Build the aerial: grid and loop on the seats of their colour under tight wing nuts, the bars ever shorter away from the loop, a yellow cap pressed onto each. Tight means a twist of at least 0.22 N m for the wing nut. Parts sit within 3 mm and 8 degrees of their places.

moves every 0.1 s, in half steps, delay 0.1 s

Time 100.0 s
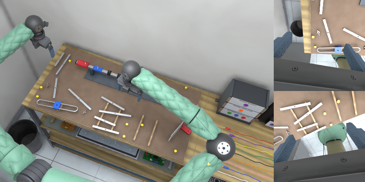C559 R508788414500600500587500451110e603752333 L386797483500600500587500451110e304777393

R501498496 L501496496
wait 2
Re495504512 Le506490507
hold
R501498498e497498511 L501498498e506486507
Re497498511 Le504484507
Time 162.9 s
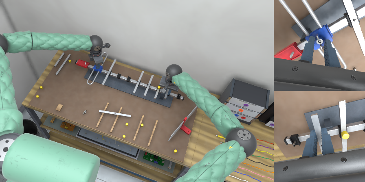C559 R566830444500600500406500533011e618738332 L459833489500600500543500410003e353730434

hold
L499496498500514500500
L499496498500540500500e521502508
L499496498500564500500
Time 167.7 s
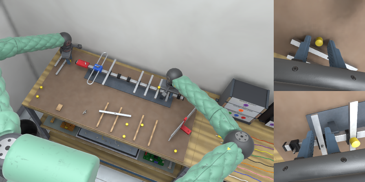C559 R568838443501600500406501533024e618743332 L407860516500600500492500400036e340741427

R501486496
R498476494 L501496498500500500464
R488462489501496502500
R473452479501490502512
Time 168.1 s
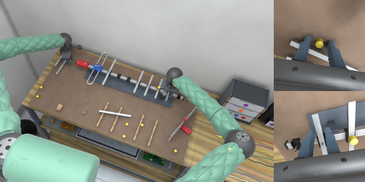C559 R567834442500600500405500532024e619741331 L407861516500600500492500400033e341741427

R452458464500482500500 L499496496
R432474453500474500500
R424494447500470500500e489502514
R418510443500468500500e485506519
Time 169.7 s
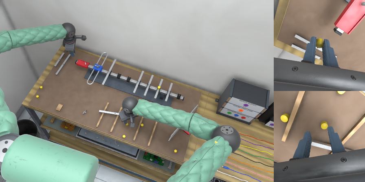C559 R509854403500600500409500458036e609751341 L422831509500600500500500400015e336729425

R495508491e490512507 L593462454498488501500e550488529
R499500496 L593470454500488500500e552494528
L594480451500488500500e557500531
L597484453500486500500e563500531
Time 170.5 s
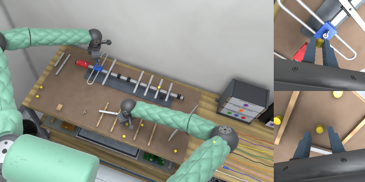C559 R508855403500600500410500457036e608752341 L462825490500600500519500402015e355726435

L585510456500488500500e577514527
L567512466500492500500e565514522
L543510477500494500500
L525510484500496500500
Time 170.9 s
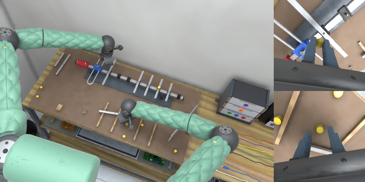C559 R508855403500600500410500457036e608752341 L477828483499600500526500403015e366727439

L512504492
hold
hold
L499496496
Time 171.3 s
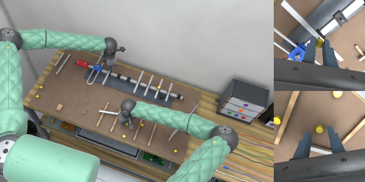C559 R508855403500600500410500457036e608752341 L479829482500600500526500404015e368728439

Le518500505
R501504498 L497502497
R499512496 L496506495
R499520496499500498500 L494512493
R499520498 L497508497
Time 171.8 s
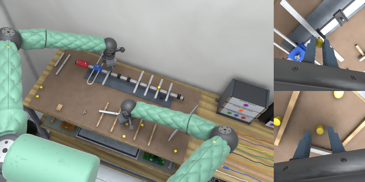C559 R508857403500600500410500457036e607753342 L478830482500600500526500404015e368727439

R499516498500500500500 L497508497
R501512496 L499508496
L501508496
R501498498500500500464 L501508498
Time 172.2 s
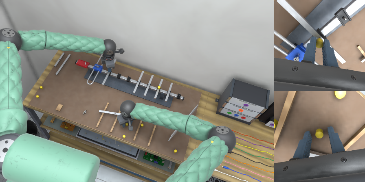C559 R508861403500600500410500457036e607755341 L477833482500600500526500404015e368729439

L501510498
L501510496
hold
hold
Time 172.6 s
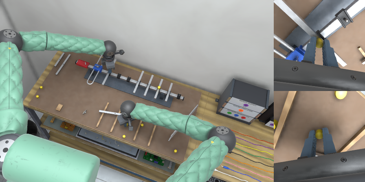C559 R508861403500600500410500457015e606755342 L477835482500600500526500404015e368730439

hold
R501488496 L499498498502500499512
R501472498
R506450507
R512434519e504464505 L501498498
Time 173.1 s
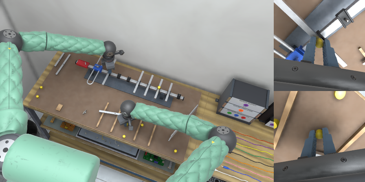C559 R509857403500600500410500457015e608752341 L477836482500600500526500404027e368730439

R524426539500498500500e502456508
R536422558500496500500e502454508 L501494496
R542430571e498464509 L501484496
R546440576500498500500e493470512 L498472499500498500500
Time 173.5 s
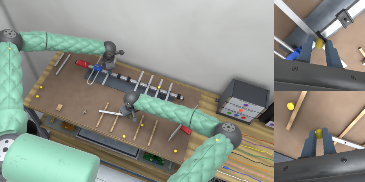C559 R514842413500600500411500455015e609742342 L477835482500600500526500404027e368729439

R550444583502496499500 L485462505500494500500
R550452583 L464458513500488500505
R551456587502496499500 L436458525500478500500e463490488
R551462587500496500500 L414466534500470500500e456490486
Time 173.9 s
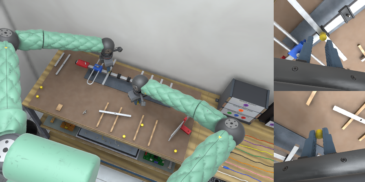C559 R525831431500600500412500453015e608736345 L472828484500600500533500405032e360726437

R553468589500496500500 L401476538498466501500e451498481
R553474587502496499500 L399484540500466500500e455506482
R549488581 L396492543500464500500e454508480
R541500567502498499500 L398498543500464500500e464508484
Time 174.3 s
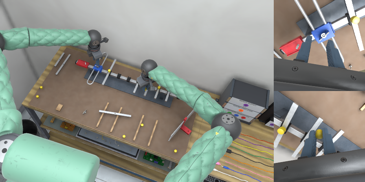C559 R536826451500600500413500450015e603735349 L451824493500600500555500417032e346725431

R526510540 L399506540501464502500e472510483
R513514517502498499500 L399510540501464502500e478514488
R505510503 L401518538500466500500e480516489
L403526537500466500500
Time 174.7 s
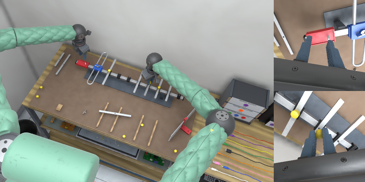C559 R540828459500600500414500449015e600737351 L429827503500600500575500434032e336726425

L403538537501466502500
L408550536501468502500
L419564530500474500500e512530507
L431574527500476500500e522534512
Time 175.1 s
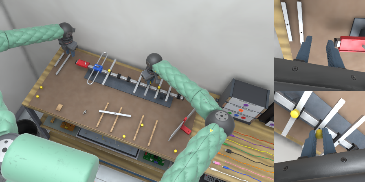C559 R540828459500600500414500449015e600738351 L409837511500600499589500454032e332731422

L453576518502484501500e532534518
L471572509502490501500
L486552502
L496532499500498500500
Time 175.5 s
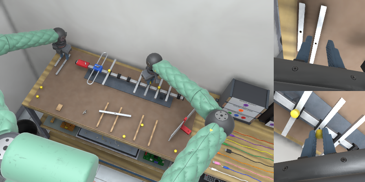C559 R540829459500600500414500449015e600737351 L400853515500600499593500464032e334736424

L501512498
hold
hold
hold
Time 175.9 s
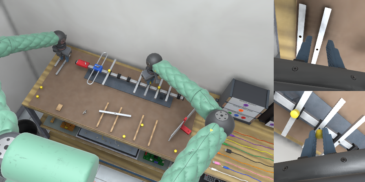C559 R540829459500600500414500449015e600737351 L399856515500600499593500464032e335737424

hold
R499502498 L501500498
R498508501 L501506498502500499500
R497510503 L501512496
R497510503 L501516496
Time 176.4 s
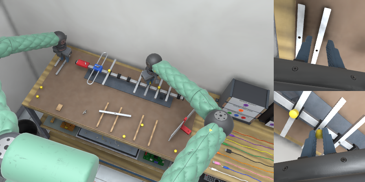C559 R540830460500600500414500449015e599738352 L400858515500600500593500464032e336738424

R498510499 L501512498
R501508496 L499506498
R501508496
R501510496 L499496496501500502468
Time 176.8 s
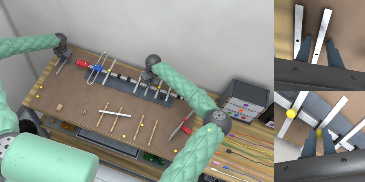C559 R540833460500600500414500449015e599740352 L400861515500600500593500464032e337739425

R499512496
R501510498
R501506498
hold
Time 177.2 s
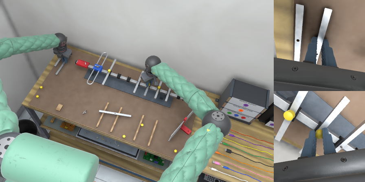C559 R540835460500600500414500449015e598741353 L400861515500600500593500464011e337739425

hold
R501498498500500500512 L501486498
L503472497
L507450496e511488507
L514430492e506478505
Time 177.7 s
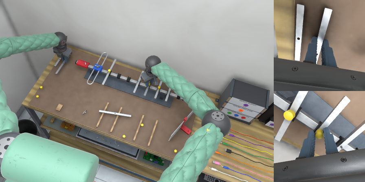C559 R540836460500600500414500449027e598741353 L400856515500600500593500464011e335737424

R501496496 L530414487e506478505
R501494496 L544408481e511476507
R501486496 L560416476
R501476496 L572424475
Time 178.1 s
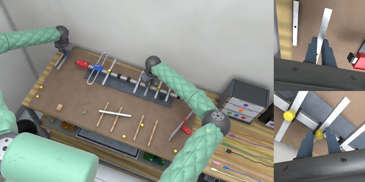C559 R540835460500600500414500449027e598741353 L409839512500600501593500464011e333730423

R496464487 L585438469
R488456474501498502509 L590448467e546488528
R476462449500496500500 L594458466e556486534
R468474422500496500500 L598462465500498500500
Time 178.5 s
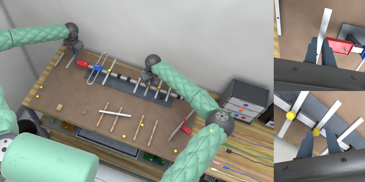C559 R537828455500600500414500448034e602736350 L428828506500600500593501464011e338726426

R460490408500494500500 L599470462
R458506402500494500500 L601478462
R456518400498494501500e514506485 L602486464499500498500e574502539
R457522402498494501500e513512486 L600488464e578500537
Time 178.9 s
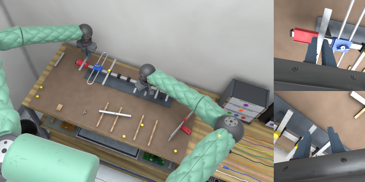C559 R528828435500600501417501445036e609735343 L449824499500600500594500465011e349725432

R455524405498494501500e509516489 L602490464e582502536
R460530406500494500500 L599496462e585506533
R459532404500494500500 L601498462
R460534406498494501500 L600500464500498500500
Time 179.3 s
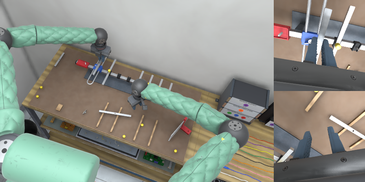C559 R519835415500600501419501441036e612737340 L470823491500600500594500465011e363724438

R458538408498494501500 L600504464e593516527
R458540408500494500500 L602508464e600512527
R461546409500494500500e499524498 L602510464e600516522
R462548413500494500500e495542497 L597514463e599522519
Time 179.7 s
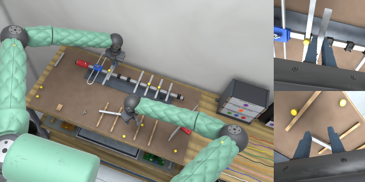C559 R511844396500600500422500437036e613743338 L492825484500600500594500466011e380725442

R468546426500494500500e493550496 L586516466e588524516
R474546441e493546498 L569516473e579526508
R485534463500498500500 L549510481e558522506
R492524481 L526510488e543522504
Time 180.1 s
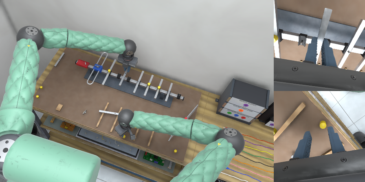C559 R505854384500600501424501435036e611751338 L507829479500600500594500466011e393728444

L508504493e528516502
hold
R501498498
R501500496
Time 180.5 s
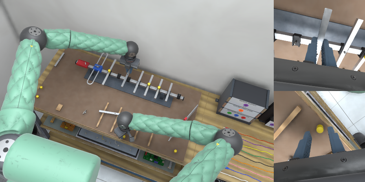C559 R505855383500600500424501435036e611752338 L508830479500600500594500466011e394728444

L503496497
hold
hold
L501496498
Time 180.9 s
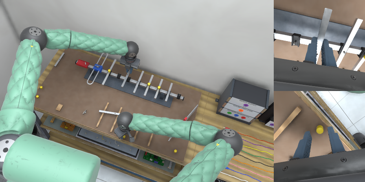C559 R505855383500600500424500435036e611752337 L509830479500600500594500466011e395728444

hold
L501496498
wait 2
R499504498 L505498494500498500500
R499510496501498502500 L510500493
R499518496 L512504492
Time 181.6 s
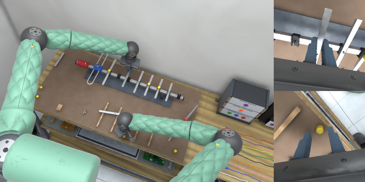C559 R505857383500600500424500435036e611753337 L510831478500600500594500467011e396729444

R501522496 L510504493
R501518496 L505506494
R499510498 L501506496
R499502498 L499510496
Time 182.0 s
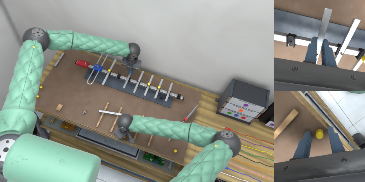C559 R505861383499600500425500434036e611755337 L511833478500600500594500467011e397730444

R499500498500500500464 L499514498
L499518498
L499520496
L503512495
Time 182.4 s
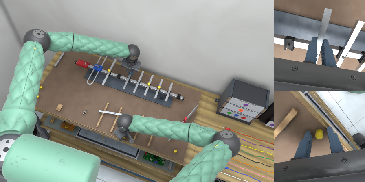C559 R504861383499600500425500434015e610756337 L511837478500600500594500467011e397732444

L505500496
L505492496
hold
L501496496
L499500498
